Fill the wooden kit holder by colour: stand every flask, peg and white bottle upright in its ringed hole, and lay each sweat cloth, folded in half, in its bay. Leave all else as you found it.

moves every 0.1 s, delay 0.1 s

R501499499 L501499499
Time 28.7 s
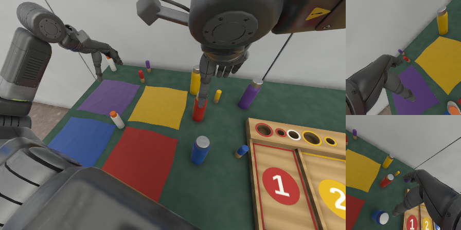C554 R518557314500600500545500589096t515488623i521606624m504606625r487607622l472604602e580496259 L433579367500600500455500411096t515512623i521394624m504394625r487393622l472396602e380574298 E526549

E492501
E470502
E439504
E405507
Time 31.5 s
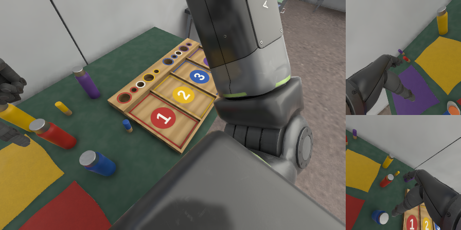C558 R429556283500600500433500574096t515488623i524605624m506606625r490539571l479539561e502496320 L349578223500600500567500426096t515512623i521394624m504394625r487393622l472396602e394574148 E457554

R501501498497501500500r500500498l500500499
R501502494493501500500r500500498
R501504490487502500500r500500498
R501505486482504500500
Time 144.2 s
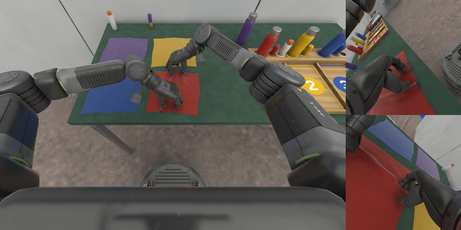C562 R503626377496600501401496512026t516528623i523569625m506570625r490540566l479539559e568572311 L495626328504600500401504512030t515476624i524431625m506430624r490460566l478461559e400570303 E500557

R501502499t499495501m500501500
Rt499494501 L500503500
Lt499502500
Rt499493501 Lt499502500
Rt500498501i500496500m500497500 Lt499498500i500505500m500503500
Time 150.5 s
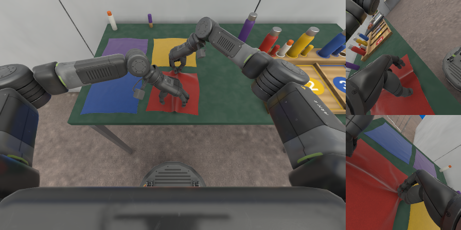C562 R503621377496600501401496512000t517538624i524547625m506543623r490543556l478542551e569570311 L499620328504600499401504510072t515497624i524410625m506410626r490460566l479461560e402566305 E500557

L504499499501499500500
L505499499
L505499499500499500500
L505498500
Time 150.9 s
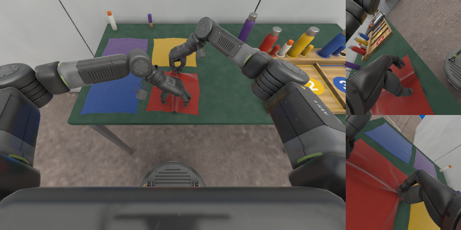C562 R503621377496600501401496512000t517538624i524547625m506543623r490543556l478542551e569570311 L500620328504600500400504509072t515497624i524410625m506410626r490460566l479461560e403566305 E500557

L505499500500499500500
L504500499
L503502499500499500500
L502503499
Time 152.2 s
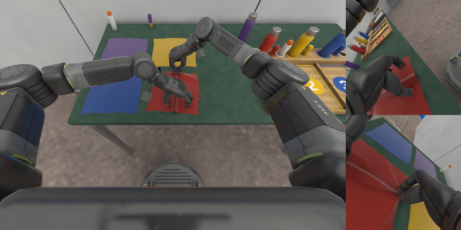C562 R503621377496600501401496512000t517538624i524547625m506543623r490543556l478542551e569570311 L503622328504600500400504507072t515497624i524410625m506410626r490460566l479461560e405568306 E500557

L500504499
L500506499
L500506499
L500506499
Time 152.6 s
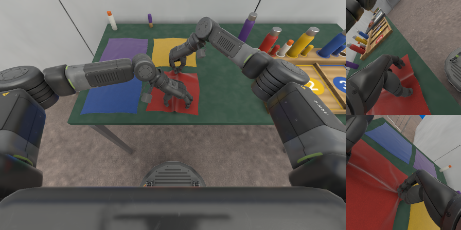C562 R503621377496600501401496512000t517538624i524547625m506543623r490543556l478542551e569570311 L503625328504600500400504507072t515497624i524410625m506410626r490460566l479461560e405569306 E500557

L500505499
L500503499
L500502499t500499500
hold
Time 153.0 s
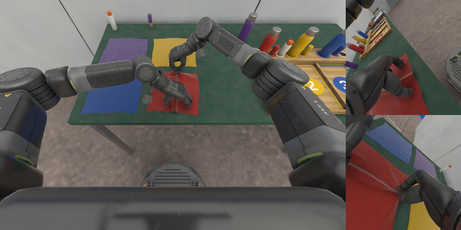C562 R503621377496600501401496512000t517538624i524547625m506543623r490543556l478542551e569570311 L503626329504600500400504507073t515498624i524410625m506410626r490460566l479461560e405570306 E500557

hold
Lt500494500i500506500m500505499
hold
Lt500494500i500506500m500505499
Lt500493500i500506500m500505500
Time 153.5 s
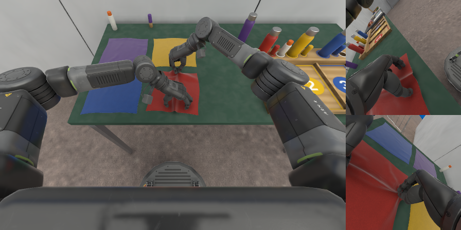C562 R503621377496600501401496512000t517538624i524547625m506543623r490543556l478542551e569570311 L503626329503600500400503507068t515497624i524414625m506413625r490460566l479461560e405570306 E500557

Li500505500m500505500
Lt500493500i500505500m500505500
Lt500498500i500505500m500505500
Li500505500m500504500
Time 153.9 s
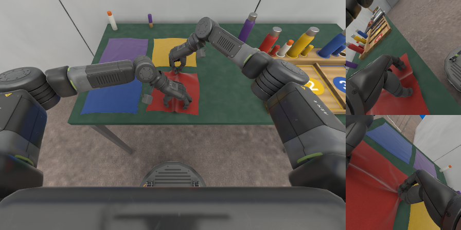C562 R503621377496600501401496512000t517538624i524547625m506543623r490543556l478542551e569570311 L503626329503600500400503507061t515496624i524420625m506419625r490460566l479461560e405570306 E500557

Li500505500m500504500
Li500505500m500504500
Li500505500m500504500
Li500504500m501504500
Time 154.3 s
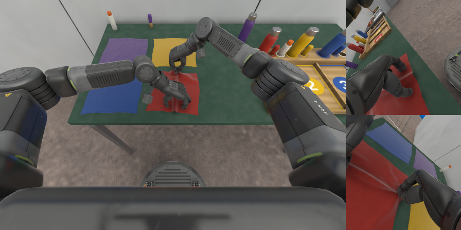C562 R503621377496600501401496512000t517538624i524547625m506543623r490543556l478542551e569570311 L503626329503600500400503507056t515497624i524426625m506424625r490460566l479461560e405570306 E500557

Li500504500m501504500
Li500504500m500504500
Li500504500m500504500
Li500504500m500504500
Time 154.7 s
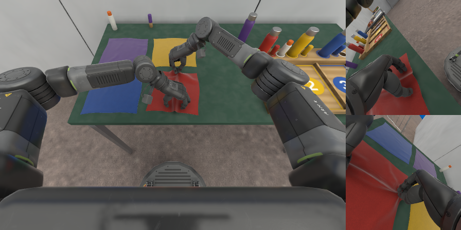C562 R503621377496600501401496512000t517538624i524547625m506543623r490543556l478542551e569570311 L503626329503600500400503507050t515497624i524432625m506430625r490460566l479461560e405570306 E500557

Li500504500m500504500
Li500504500m500504500
Li500505500m500504500
Li500505500m500504500
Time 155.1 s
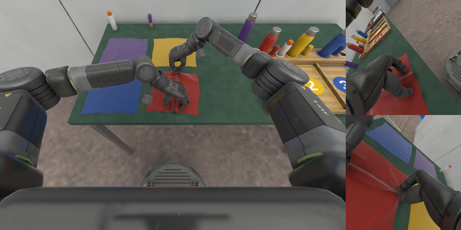C562 R503621377496600501401496512000t517538624i524547625m506543623r490543556l478542551e569570311 L503626329503600500400503507046t515496624i524437625m506434625r490460566l479461560e405570306 E500557

Li500505500m500504500
Li500505500m500504500
Li500505500m500504500
Li500505500m500504500
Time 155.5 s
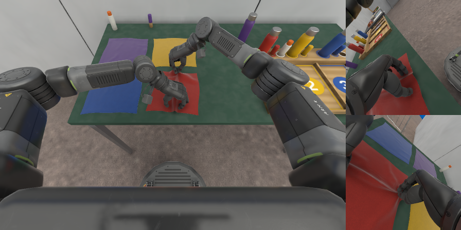C562 R503621377496600501401496512000t517538624i524547625m506543623r490543556l478542551e569570311 L503626329503600500400503507041t515496624i524442625m506439625r490460566l479461560e405570306 E500557

Li499505500m500504500
Li499506500m500504501
Li500506499m500504500
Li500505499m500505500
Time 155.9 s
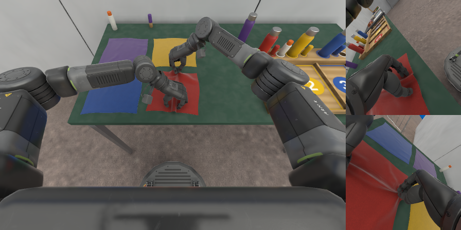C562 R503621377496600501401496512000t517538624i524547625m506543623r490543556l478542551e569570311 L503626329503600500400503507035t515496624i524449626m506444626r490460566l479461560e405570306 E500557

Lm500506500
Lm500505500
Lm500505500
Lt501484500i498505498m499504497r500500499l500499499
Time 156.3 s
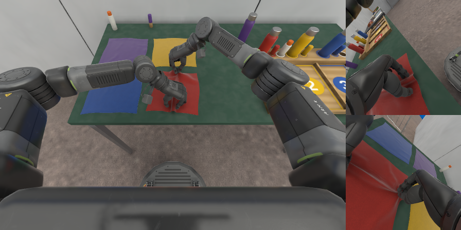C562 R503621377496600501401496512000t517538624i524547625m506543623r490543556l478542551e569570311 L503626329503600500400503507030t515496624i524453625m507450626r490460566l479461560e405570306 E500557

Lt501472497i496510495m499509494r500500497l501500498
Lt502461494i495514493m498512492l501500497
Lt503464493m498512494r500500497l501499497
Lt502477493i498506497m499507497r500500497l501500497
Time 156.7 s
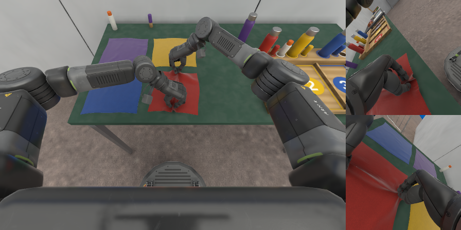C562 R503621377496600501401496512000t517538624i524547625m506543623r490543556l478542551e569570311 L503626328504600500400504507000t515475623i520462621m506459620r490460564l479461558e405570306 E500557

Lt502476493r500500497l501500498
Lt502475492m499505497r500500497l500500498
Lt502474491r500500497l500500498
Ll500500498
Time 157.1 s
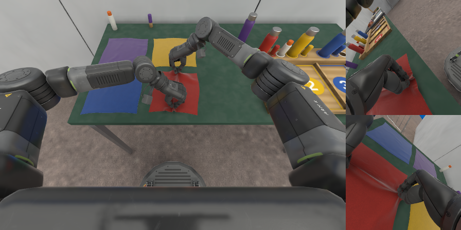C562 R503621377496600501401496512000t517538624i524547625m506543623r490543556l478542551e569570311 L503626329504600500400504507000t516474623i521461621m505462620r490460561l479461555e405570306 E500557

Lr500499497l500499498
Lt502474491
Ll500499499
Lr500499499l500499499
hold
Lr500499499l500499499
Lr499499499
hold
Lr499499499
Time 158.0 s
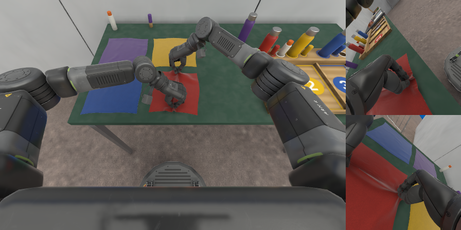C562 R503621377496600501401496512000t517538624i524547625m506543623r490543556l478542551e569570311 L503626329504600500400504507000t516474623i521460622m505462620r490458556l478458551e405570306 E500557

hold
Lr500499500
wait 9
R500497499 L501499499
R500495499 L501496499
R501492499 L501491499
R501489499 L500487499i497507496
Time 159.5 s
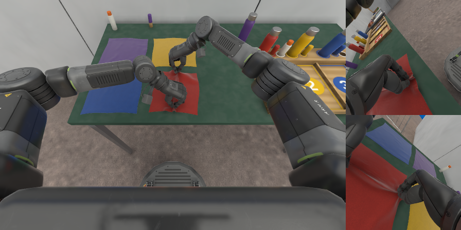C562 R503620377496600501401496512000t517538624i524547625m506543623r490543556l478542551e569570311 L503626328504600500400504507000t516473623i521460622m505462620r490457556l478458551e405570306 E500557

R500486498 L500484499
R500484498500499500500 L500482499t502474491
R500483499 L500481499e498489502
R500484500500499500500 L500481499500499500500e498488502
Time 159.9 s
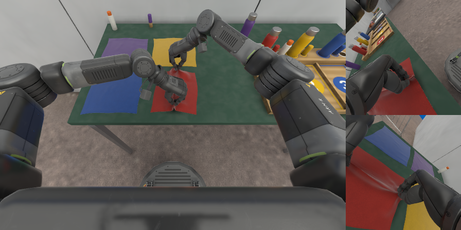C562 R503614377496600501401496511000t517538624i524547625m506543623r490543556l478542551e570568312 L503619328504600500400504507000t516472623i522459622m505462620r490457556l478458551e404567306 E500557

R500485499500498499500 L500482499
R500483499e497488503 L500481499500499501500
R499483499500499499500e498487502 L499481499
R500484499500499499500 L500481499
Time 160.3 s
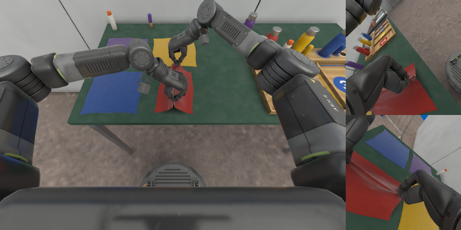C562 R503608377497600501400497509000t517538624i524547625m506543623r490543556l478542551e570564313 L503612328503600500400503505000t516472623i522459622m505462620r490457556l478458551e404562307 E500557

R500485498500498500500 L499482499500499501500
R500484499500498500500 L500481499
R500484499 L500481499
R500484499500499499500 L500482499500500501500
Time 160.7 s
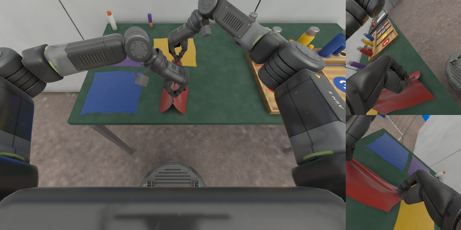C562 R503601377498600500400498507000t517538624i524547625m506543623r490543556l478542551e569559313 L502603328503600500400503504000t516472623i522459622m505462620r490457556l478458551e404557307 E500557

R500483499500498499500 L499481499500499501500
R500483499 L500481498
R500484499500499500500 L500481499
R500484499500499500500 L500482499500499501500e501488501
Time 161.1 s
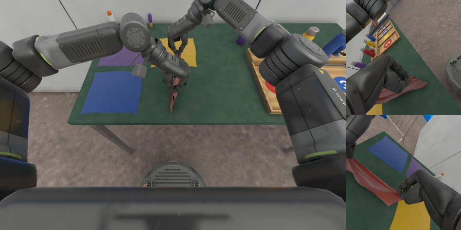C562 R503595377499600500400499505000t517538624i524547625m506543623r490543556l478542551e568556314 L502596328502600500400502504000t516472623i522459622m505462620r490457556l478458551e404554308 E500557

R500483499500498499500 L500481499e501486501
R500484498 L500482498500499501500
R500486498 L500483499
R500488499500499500500 L500485499
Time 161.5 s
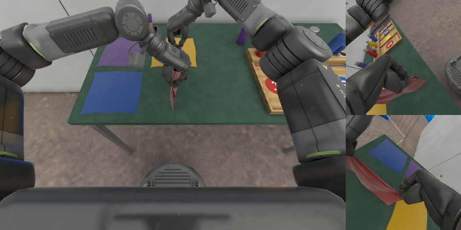C562 R503589377500600500400500503000t517538624i524547625m506543623r490543556l478542551e566553314 L502589328500600500400500502000t516472623i522459622m505462620r490457556l478458551e404549308 E500557

R500491499 L500490499
R500493499 L500494499
L500496499
hold
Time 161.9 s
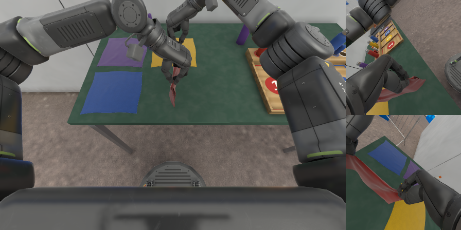C562 R503585377500600500400500502000t517538624i524547625m506543623r490543556l478542551e565551315 L502585328500600500400500502000t515472623i522459622m505462621r490457556l478458551e404547308 E500557

hold
hold
hold
hold
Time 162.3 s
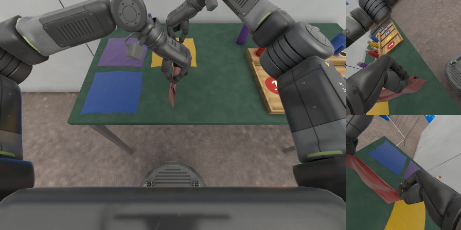C562 R503585377500600500400500502000t517538624i524547625m506543623r490543556l478542551e565551315 L502585328500600500400500502000t515471623i522459622m505461621r490457556l478458551e404547308 E500557

hold
hold
hold
hold
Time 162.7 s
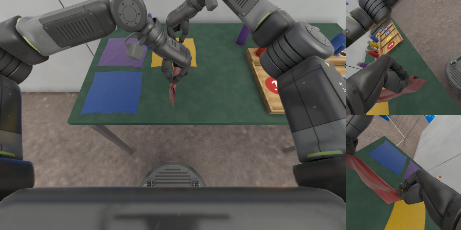C562 R503585377500600500400500502000t517538624i524547625m506543623r490543556l478542551e565551315 L502585328500600500400500502000t515471623i522459622m505461621r490457556l478458551e404547308 E500557

hold
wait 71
B500498500
B500493500
B501484500
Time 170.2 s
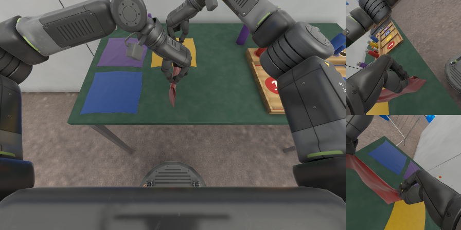C562 R503585377500600500400500502000t517538624i524547625m506543623r490543556l478542551e566551315 L502585328500600500400500502000t515471623i522459622m505461621r490457556l478458551e405547308 E500557

B501475500
B501468500
B502461499
B502454499
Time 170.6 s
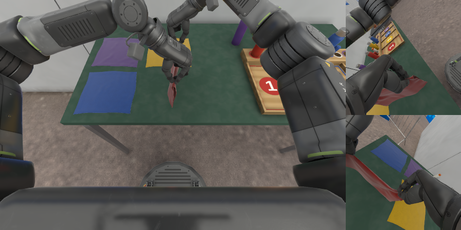C562 R503586377500600500400500502000t517538624i524547625m506543623r490543556l478542551e567551314 L502585328501600500400501502000t515471623i522459622m505461621r490457556l478458551e406547308 E500557

B502448500
B502443500
B503437500
B503434500
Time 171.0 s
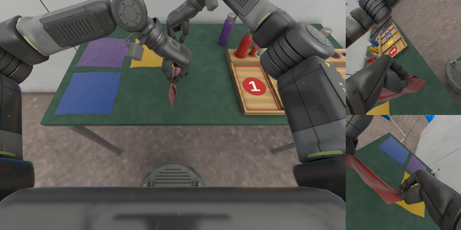C562 R503585377500600500400500502000t517538624i524547625m506543623r490543556l478542551e566551314 L502585328501600500400501502000t515471623i522459622m505461621r490457556l478458551e405547308 E500557

B503433500
B503431499
B503432499
B502431500
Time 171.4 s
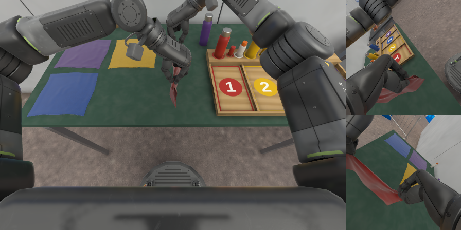C562 R503586377500600500400500502000t517538624i524547625m506543623r490543556l478542551e565551315 L502585328500600500400500502000t515471623i522459622m505461621r490457556l478458551e404547308 E500557

B502434500
B503437500
B503440499
B502445500
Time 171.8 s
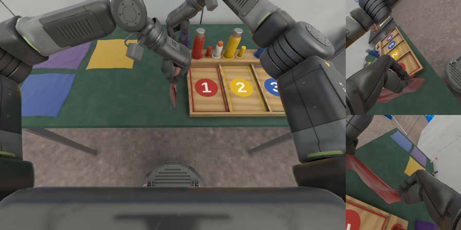C562 R503585377500600500400500502000t517538624i524547625m506543623r490543556l478542551e565551315 L502585328500600500400500502000t515471623i522459622m505461621r490457556l478458551e404547308 E500557

B502452500
B502457500
B502464500
B501472500
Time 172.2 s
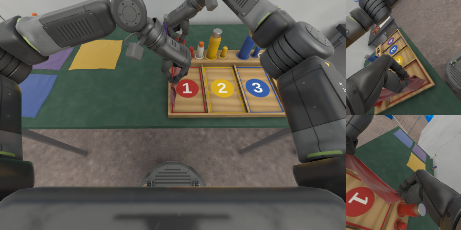C562 R502585377499600500400499502000t517538624i524547625m506543623r490543556l478542551e565551315 L501585328500600500400500502000t515471623i522459622m505461621r490457556l478458551e404547308 E500557

B501480500
B500488500
hold
hold
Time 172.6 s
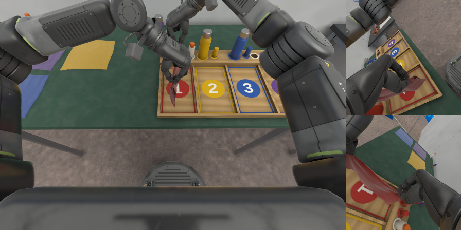C562 R502586377499600500400499502000t517538624i524547625m506543623r490543556l478542551e564551314 L501585328500600500400500502000t515471623i522459622m505461621r490457556l478458551e403547308 E500557

hold
hold
hold
hold
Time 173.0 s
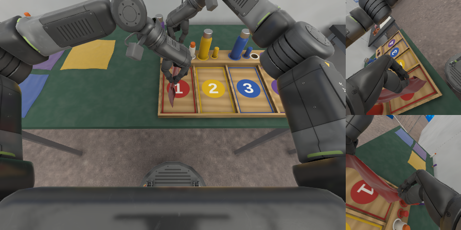C562 R503585377500600500400500502000t517538624i524547625m506543623r490543556l478542551e566551315 L502585328500600500400500502000t515471623i522459622m505461621r490457556l478458551e405547308 E500557

hold
hold
hold
hold
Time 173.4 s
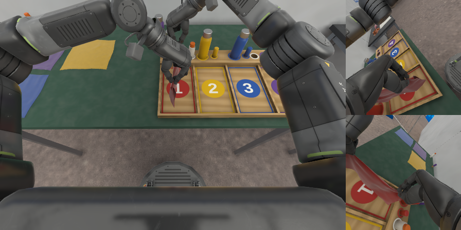C562 R503585377500600500400500502000t517538624i524547625m506543623r490543556l478542551e565551315 L502585328500600500400500502000t515471623i522459622m505461621r490457556l478458551e404547308 E500557

hold
hold
hold
hold
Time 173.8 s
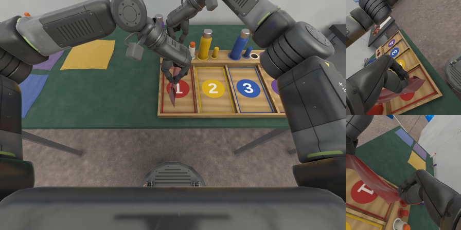C562 R503586377500600500400500502000t517538624i524547625m506543623r490543556l478542551e565551315 L502585328500600500400500502000t515471623i522459622m505461621r490457556l478458551e404547308 E500557

hold
hold
hold
hold
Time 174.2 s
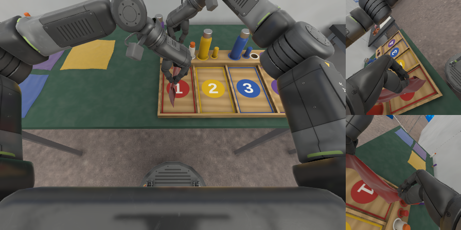C562 R503586377500600500400500502000t517538624i524547625m506543623r490543556l478542551e565551315 L502585328500600500400500502000t515471623i522459622m505461621r490457556l478458551e404547308 E500557

hold
R499499499 L499499499
R497499499 L498500499
R495500499 L495501499
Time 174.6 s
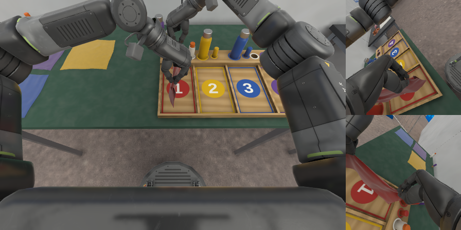C562 R503586377500600500400500502000t517538624i524547625m506543623r490543556l478542551e565551315 L502585328500600500400500502000t515471623i522459622m505461621r490457556l478458551e404547308 E500557

R492501499 L492501499
R490502499 L490502499
R488501499 L490502499
R488501499 L490503499
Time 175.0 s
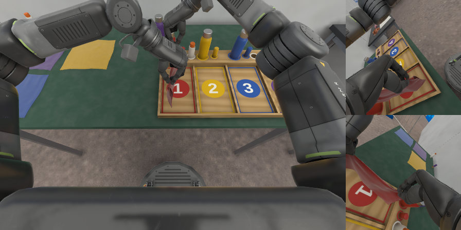C562 R499586377500600500400500502000t517538624i524547625m506543623r490543556l478542551e562551315 L499586328500600500400500502000t515471623i522459622m505461621r490457556l478458551e402548307 E500557

R488501499 L489502500
R489502499 L489502499
R488502499 L490502499
R488502499 L490503499
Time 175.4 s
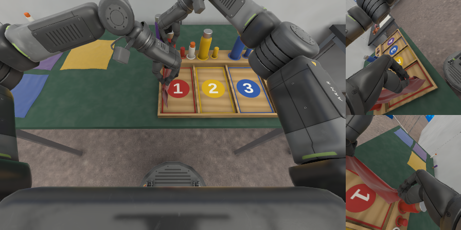C562 R494587377500600500400500502000t517538624i524547625m506543623r490543556l478542551e558551315 L494588329501600500400501502000t515471623i522459622m505461621r490457556l478458551e398549305 E500557

R488501499 L490503500
R489502499 L490504500500499501500
R489502499501499500500 L491505499
R489502499 L494506499
